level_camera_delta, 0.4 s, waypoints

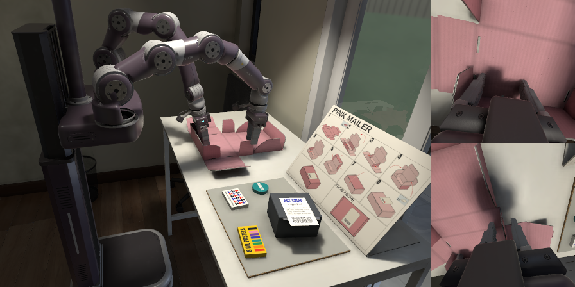R 170 535 1084, -7 100 -3, 28 -1 -96, 35. L -29 596 1195, 20 98 6, 30 0 -96, 76. Base. Camera 1433, 2 46 89, 100 -4 0

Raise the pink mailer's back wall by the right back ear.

R504520504500499500489 L499513501500500501500 B500500500
